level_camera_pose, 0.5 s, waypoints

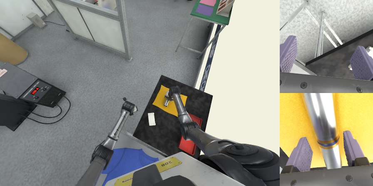R 294 908 299, 0 100 0, 88 1 -47, 56. L -80 838 149, 0 100 0, 95 0 31, 94. Base. Camera 954, 0 93 36, 100 0 0
R573727325500600500588501453056 L480710287500600500595500531094 B500500500

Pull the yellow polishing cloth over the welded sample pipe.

R555728335500600500588500453036
